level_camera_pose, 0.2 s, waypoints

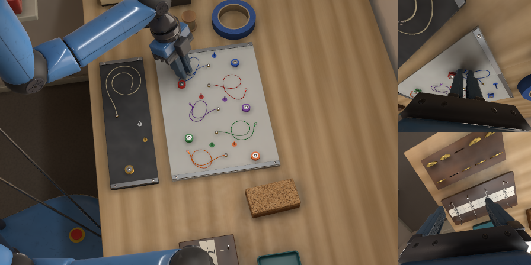R -34 1279 317, 0 100 0, 7 0 100, 94. L -68 1353 907, 25 95 -18, 60 -1 80, 12. Base. Camera 1372, -2 88 48, 100 2 0
R491820329500600500507500600094 L483838477525595482560499580012 B500500500

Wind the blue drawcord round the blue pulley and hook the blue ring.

L483839477525595482560500580012
